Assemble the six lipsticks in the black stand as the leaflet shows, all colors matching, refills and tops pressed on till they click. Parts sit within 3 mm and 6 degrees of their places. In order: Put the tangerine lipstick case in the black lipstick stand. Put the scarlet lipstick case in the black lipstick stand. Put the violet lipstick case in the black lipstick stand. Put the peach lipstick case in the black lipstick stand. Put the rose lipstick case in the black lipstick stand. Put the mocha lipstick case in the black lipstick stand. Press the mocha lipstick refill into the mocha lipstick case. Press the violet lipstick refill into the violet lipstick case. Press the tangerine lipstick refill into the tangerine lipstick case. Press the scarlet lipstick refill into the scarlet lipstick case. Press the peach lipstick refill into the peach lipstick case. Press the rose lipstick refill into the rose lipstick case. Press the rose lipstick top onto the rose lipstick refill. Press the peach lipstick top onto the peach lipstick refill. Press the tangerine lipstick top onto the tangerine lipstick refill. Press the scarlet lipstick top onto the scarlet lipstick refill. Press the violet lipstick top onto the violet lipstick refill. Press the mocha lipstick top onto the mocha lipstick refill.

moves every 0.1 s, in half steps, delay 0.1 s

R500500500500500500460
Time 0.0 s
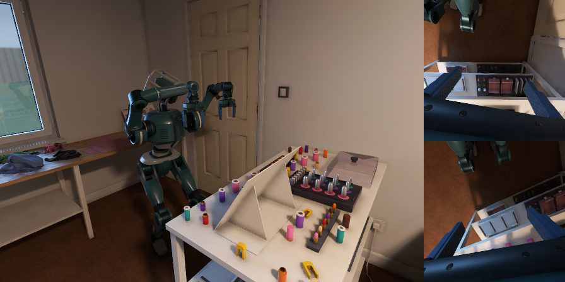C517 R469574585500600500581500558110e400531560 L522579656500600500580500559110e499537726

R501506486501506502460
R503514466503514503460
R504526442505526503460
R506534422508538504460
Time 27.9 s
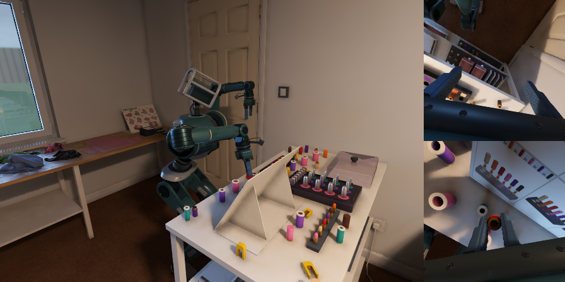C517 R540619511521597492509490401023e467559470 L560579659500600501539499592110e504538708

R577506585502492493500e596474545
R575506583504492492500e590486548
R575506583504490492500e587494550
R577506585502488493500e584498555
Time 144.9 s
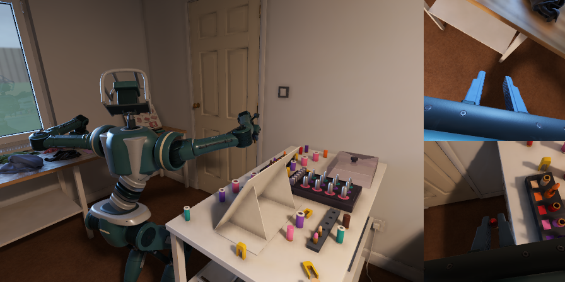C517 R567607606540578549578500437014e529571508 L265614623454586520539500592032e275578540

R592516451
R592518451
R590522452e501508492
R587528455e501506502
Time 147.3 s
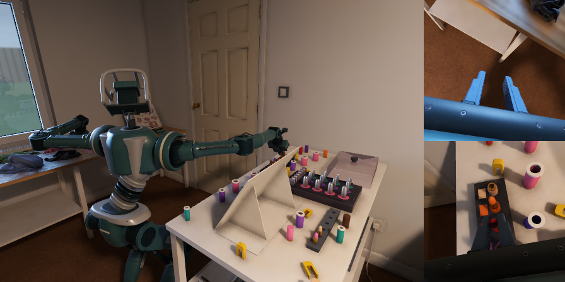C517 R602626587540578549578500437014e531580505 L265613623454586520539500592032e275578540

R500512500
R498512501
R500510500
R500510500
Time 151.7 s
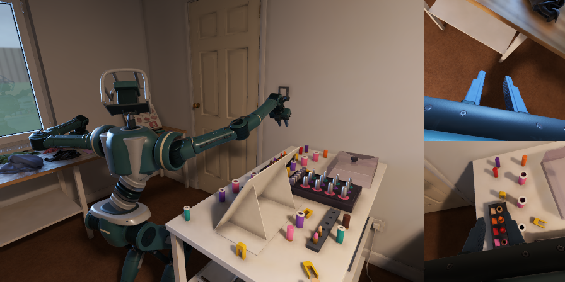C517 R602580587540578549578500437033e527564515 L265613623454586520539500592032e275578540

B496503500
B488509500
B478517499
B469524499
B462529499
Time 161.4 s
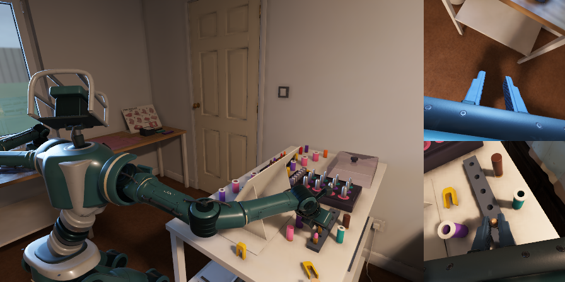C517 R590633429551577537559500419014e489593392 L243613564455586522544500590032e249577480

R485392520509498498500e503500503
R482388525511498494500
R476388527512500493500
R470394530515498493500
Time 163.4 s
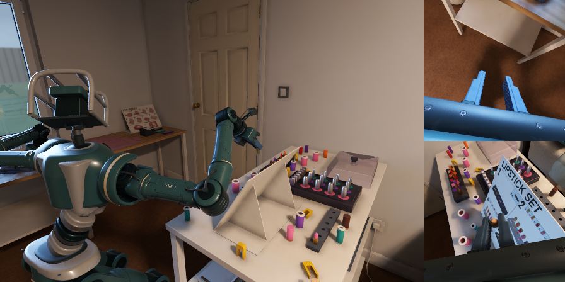C517 R542577480562568539555498417014e493582399 L243613564455586522544500590032e249577480

R481608536494500515500
R484610528494500512500
R486606521496502508500
R491600515496502508500
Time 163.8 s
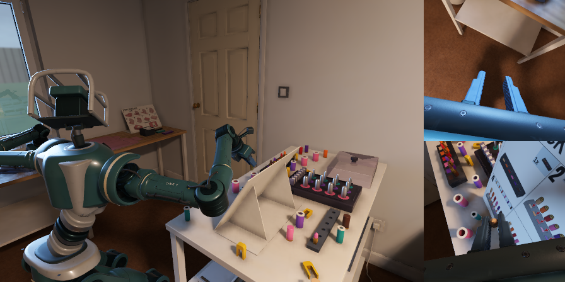C517 R539600487556575535555499416014e494583399 L243613564455586522544500590032e249577480

R492580509
R495558504498500504500
R497530503
hold
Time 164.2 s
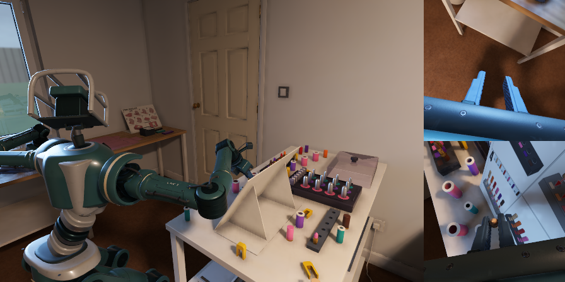C517 R537615489553578534554499416014e494584399 L243613564455586522544500590032e249577480

hold
hold
B502502500
B508506500
B516513500
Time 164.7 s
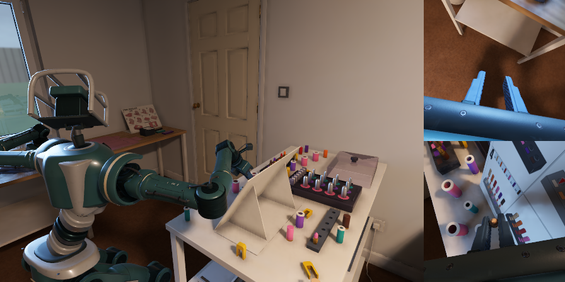C517 R537616490553578534554500416014e494584399 L243613564455586523544500590032e249577481

B524520501
B531526501
B537530501
B541533501
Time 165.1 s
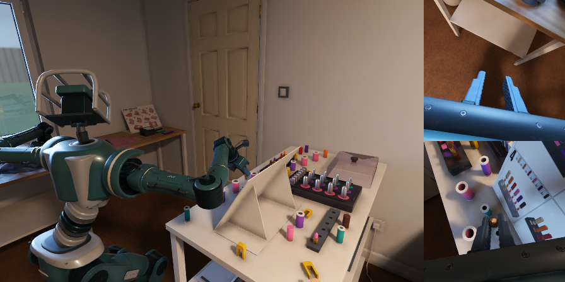C517 R535615504553578534554500416014e492584411 L241613578455586522544500590032e247577492

B543535501
B543535501
B542534501
B538532501
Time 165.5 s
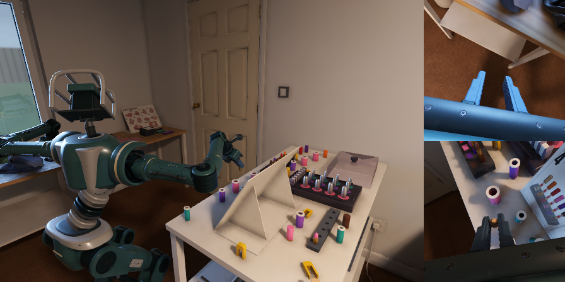C517 R531615528553578534554499416014e488584434 L237614601455586522544500590032e243577514

B534529501
B528523501
B522517500
B513510500
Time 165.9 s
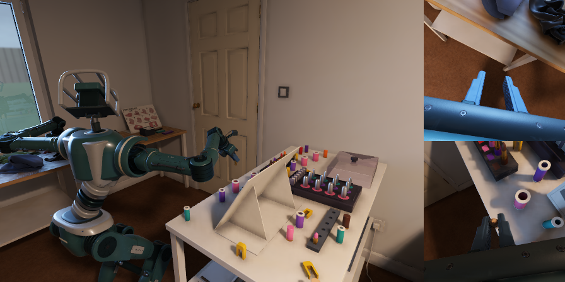C517 R527615546553578534555499416014e485584453 L233614618455586522543500590032e239577533

B506504500
B506496501
B514489502
B525482504
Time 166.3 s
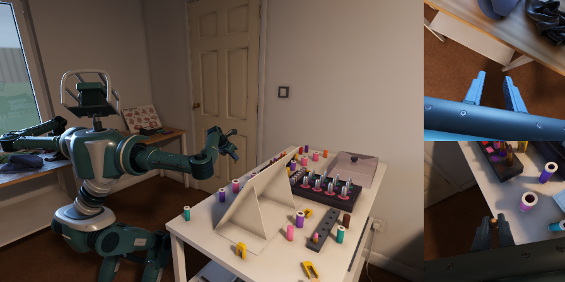C517 R528615549553578534555499416014e485584458 L234614621455586522543500590032e239577538

B535476506
B542471507
B546468507
B548466507
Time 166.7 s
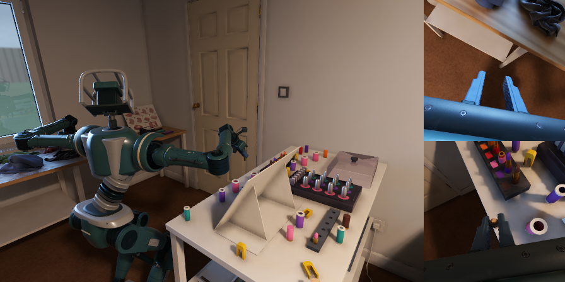C517 R544615560552578535556500417014e500584467 L249614627454586521542500591032e254577543

B548466507
B545468507
B540472506
B534476505
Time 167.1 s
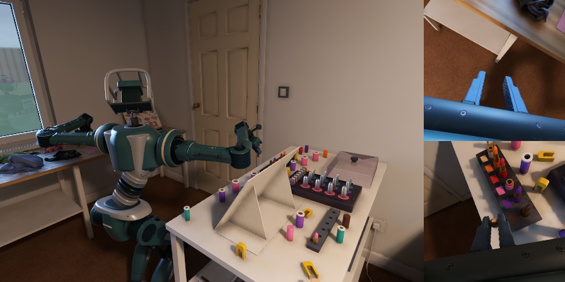C517 R565616574551578536558500418014e523584480 L268613635454586520540500592032e275577551

B525482504
B515489503
hold
hold
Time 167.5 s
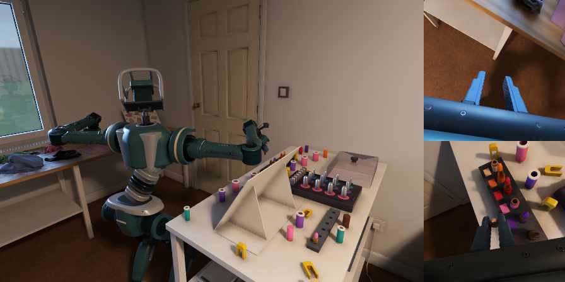C517 R575616582551578537559500419014e536584488 L278613639453586520539500592032e287577556

hold
hold
hold
hold
R520490512
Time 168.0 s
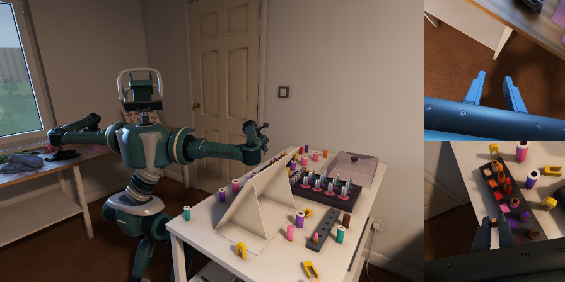C517 R575616581551578537559500419014e536584488 L277613639454586520539500592032e287577556

R544480526
R568474540
R586472549
R597472552
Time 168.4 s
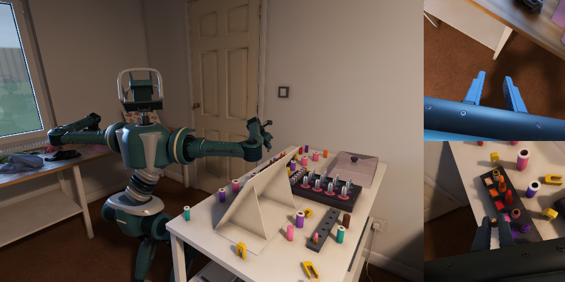C517 R581613585551578536559500419014e539582495 L277613639454586520539500592032e287577556

R600480556502500499500
R598500554
R594520552e508484589
R579544544e502498576
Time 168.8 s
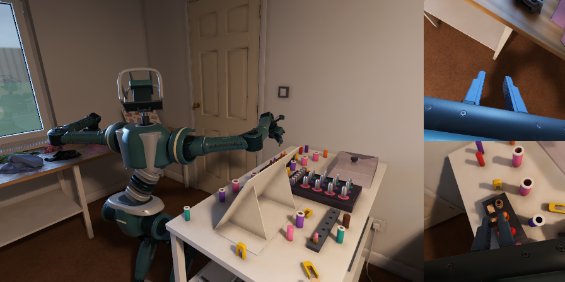C517 R604609597550578537559500419014e542576511 L277614639454586520539500592032e287577556

R562560535502500499500e499512562
R536564519e499518537
R515552509e500516516
R503530500e499510498
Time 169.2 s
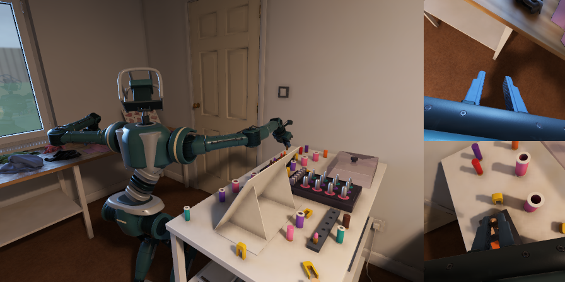C517 R617620604550578537559500419014e543578525 L277613639454586520539500592032e287577556

Re500502500
hold
R500500500
hold
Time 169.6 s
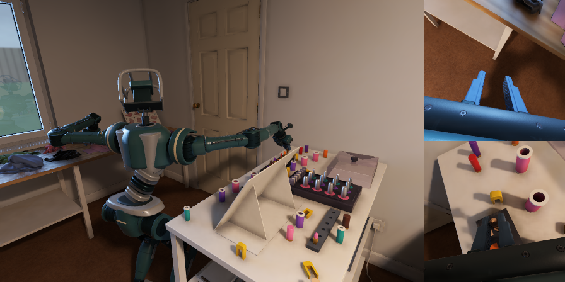C517 R617623604551578537559500419014e543579526 L277614639454586520539500592032e287578556

R503504500
R503506500
R501508502
R500510500
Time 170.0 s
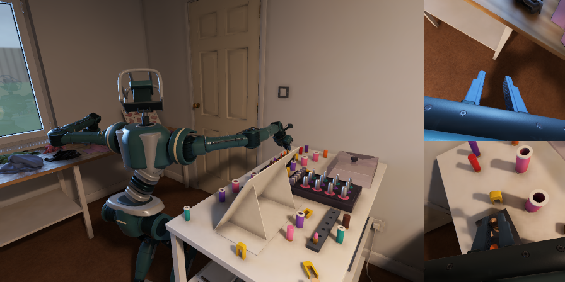C517 R617624604551578537559500419014e543579526 L277613639454586520539500592032e287578556

R500512500
R502512499
R500510500
R500510500
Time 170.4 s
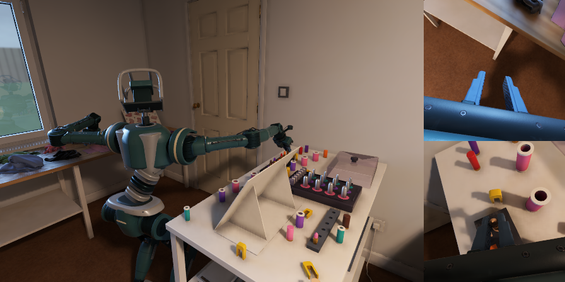C517 R618626604551578537559500419014e543580526 L277613639454586520539500592032e287578556

R499510498
R500512500
R500512500
R500510500
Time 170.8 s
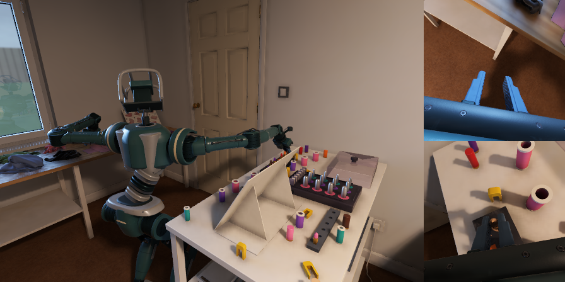C517 R617629604551578537559500419014e543580526 L277613639454586520539500592032e287578556

R500510500
R500514500
R500518500
R499524498
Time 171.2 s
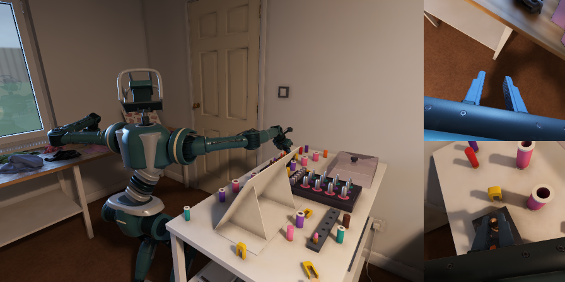C517 R617629604551577538559500419014e543581526 L277614639454586520539500592032e287578556

R499528498
R500530500
R501504502498500501500
hold
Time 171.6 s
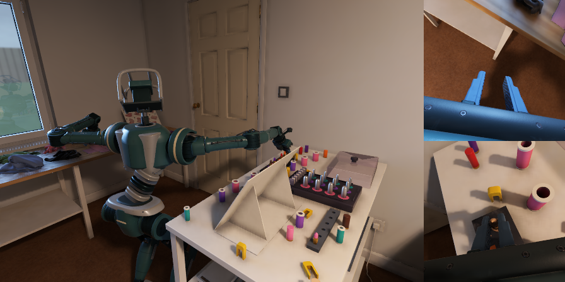C517 R617630604552576538559500419014e543581526 L277614639454586520539499592032e287578556

R500504500
hold
R500504500
hold
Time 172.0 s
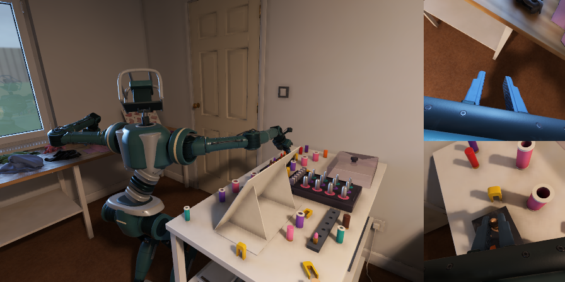C517 R617630604552577538559500419014e543581525 L277614639454586520539500592032e287578556

R500504500500500503519
hold
R499504498498500501500
hold
hold
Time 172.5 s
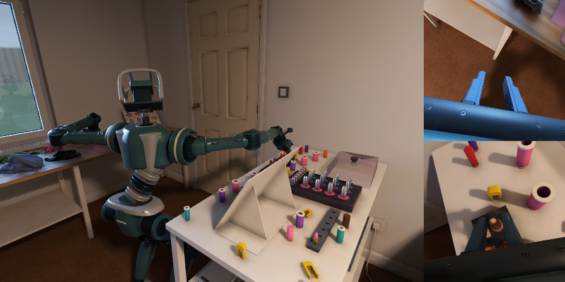C517 R617630604551577537559500419031e543581526 L277613639454586520539500592032e287578556

R500500500
R500492500
R500478500
R500458500500498500500
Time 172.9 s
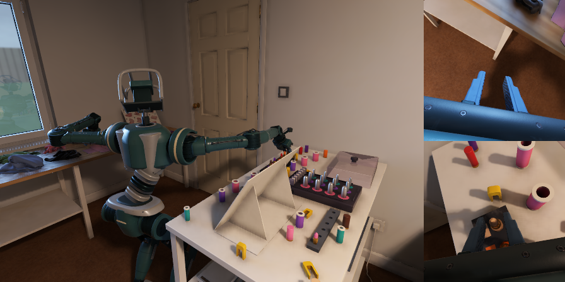C517 R617629604551578537559500419033e543581526 L277613639454586520539500592032e287578556

R498436501
R492418496500496500500
R481406490500490500500
R473402483500486500500
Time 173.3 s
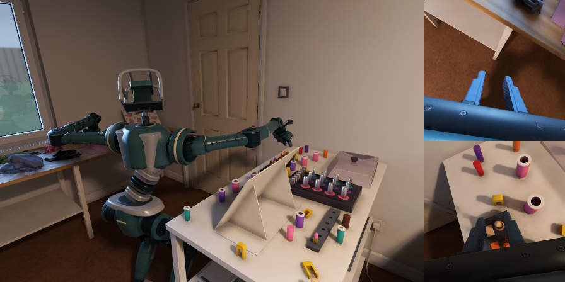C517 R616615604550577539561500421033e543577525 L277613639454586520539500592032e287578556

R467404478498484501500
R461406478498482501500
R460408476500480500500
R457408476500480500500
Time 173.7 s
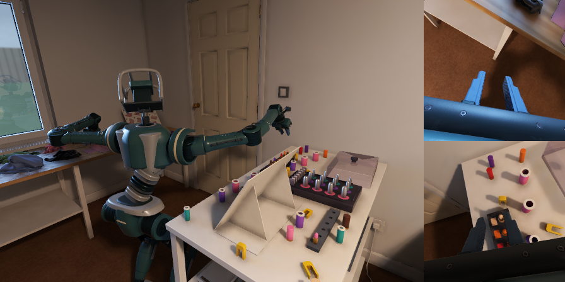C517 R610597600545578543569500428033e542573518 L277613639454586520539500592032e287578556

R456408474500480500500e494474477
R456408474498480501500
R459410474498480501500
R458412477500482500500
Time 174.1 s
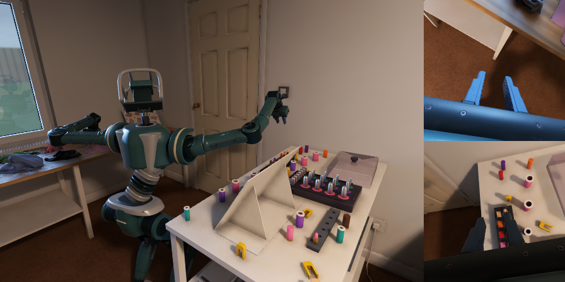C517 R600575594538578550580500440033e541568513 L277613639454586520539500592032e287578556

R461418478500486500500
R466430481500490500500
R476446486498492501500
R484466490
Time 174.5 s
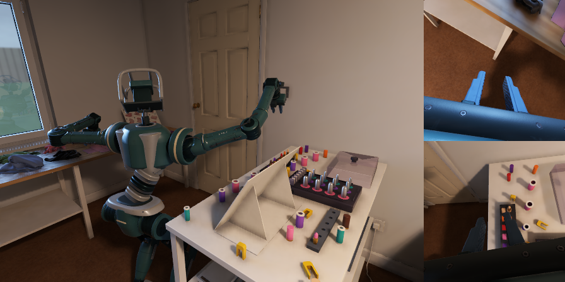C517 R593560590533578554585500447033e540563513 L277613639454586520539500592032e287578556

hold
R497498500
hold
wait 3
R502500499
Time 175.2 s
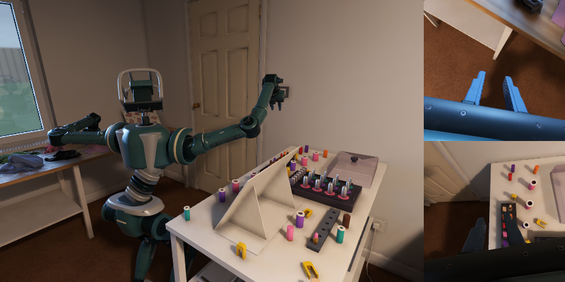C517 R590556589531578554586501449033e539561514 L277613639454586520539500592032e287578556

hold
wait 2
B499501499
B495507497
B489514495
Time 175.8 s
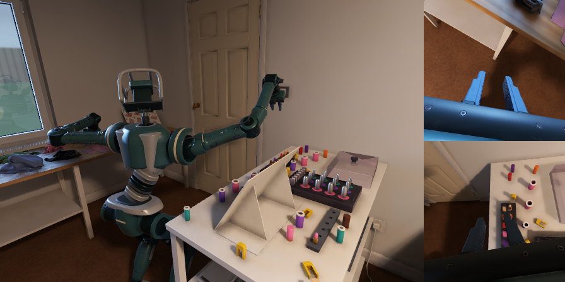C517 R590556588532578554586501449033e539561514 L277613639454586520539500592032e287578556

B483522492
B478528490
B475533488
B474534487
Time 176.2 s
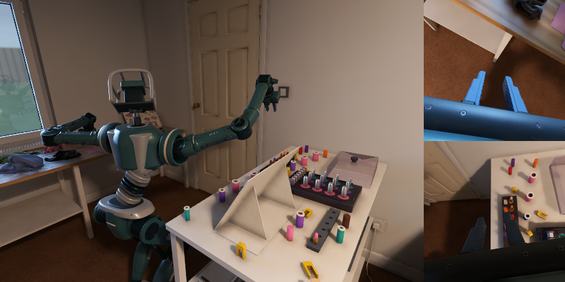C517 R582556583533578553585501447033e528561509 L269613640454586521541500591032e277578557

B476532487
B478529489
B482524491
B486518493
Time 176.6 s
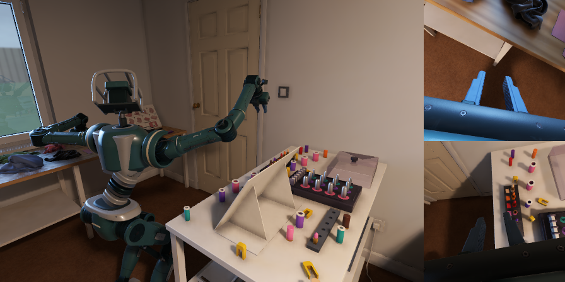C517 R565556573535578552583501444033e510561501 L255614642455586523544500590032e262578558

B493510496
R503504500500500500500 B496501495
B492492486
R503502497 B483484471
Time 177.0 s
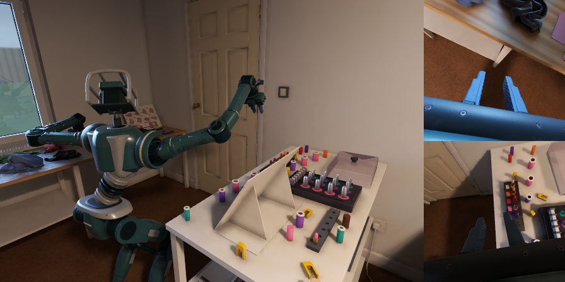C517 R560556570536578551582500443033e504561498 L252614643455586523546500589032e256578559

B474477457
B468473446
B464470440
B463470438
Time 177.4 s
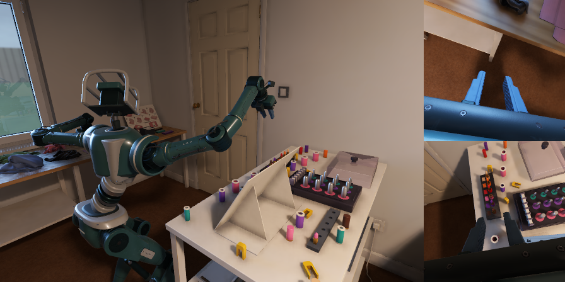C517 R567556529542578546573500432033e502561471 L271614644459586529557500582032e262578560

B465472442
B470476450
B477481462
B486488476
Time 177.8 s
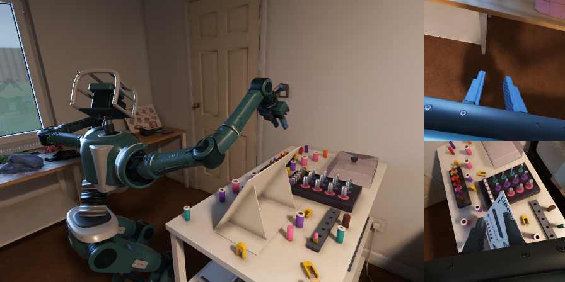C517 R567556480549578539562501421033e492561432 L293613641464586535570500572032e271578560

hold
hold
hold
hold
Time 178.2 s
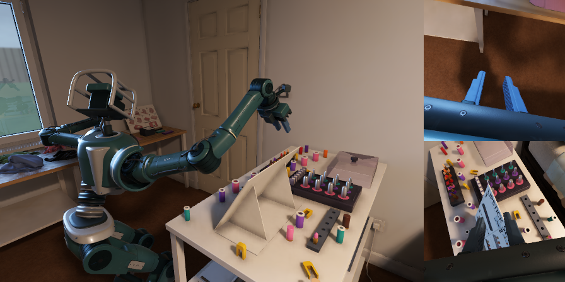C517 R566556472550578537559500420033e489561423 L296614640465586536572500570032e273578560

hold
hold
R502510483504498499500
R505522462509494498500
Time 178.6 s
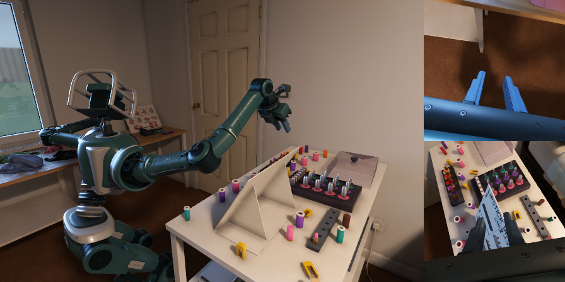C517 R566556472550578537560500420033e489561423 L296614640465586536572500570032e273578560

R510538440512490498500
R515546426513488497500
R517554419513490497500
R517558419512490498500
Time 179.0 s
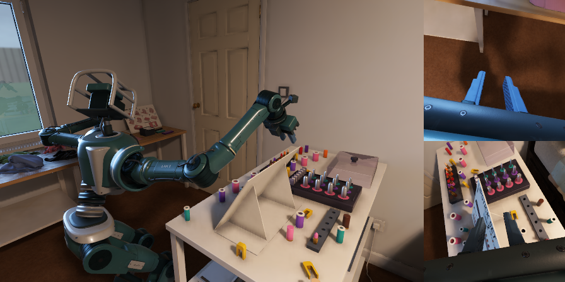C517 R568564459549573548565506424033e486569415 L296614640465586536572500570032e273578560

R516562422510492497500
R514564422511494494500
R505566424512496490500
R495566424514498489500
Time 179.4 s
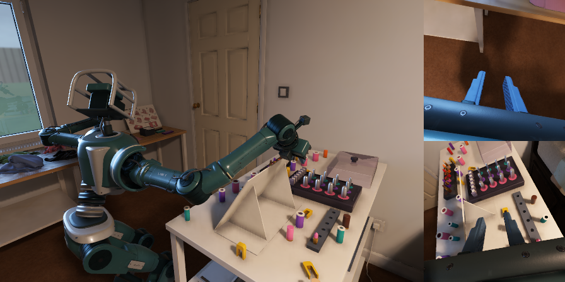C517 R571578442548568556569510429033e481578406 L296613640465586536572500570032e273578560

R488566425514500486500
R485568427516502485500
R488574432511504486500e447552463
R499580439505506491500
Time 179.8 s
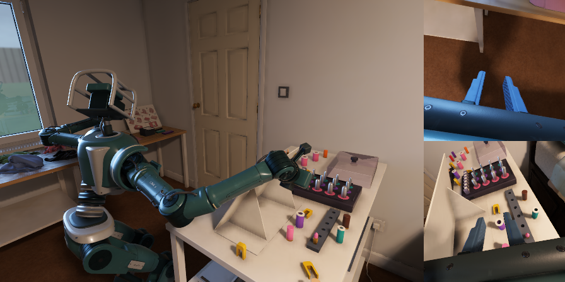C517 R568592427555556562570510429033e470588395 L296613640465586536572500570032e273578560

R519584456493508501500
R536588471482512510500
R547582488476512515500
R550574498474512519500
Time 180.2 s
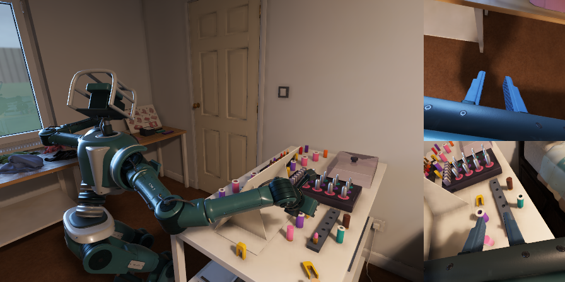C517 R572610419558561554565506424033e467592393 L296614640465586536572500570032e273578560

R548568505474510519500
R542564507477510519500
R527556504485506513500
R513544503492504506500
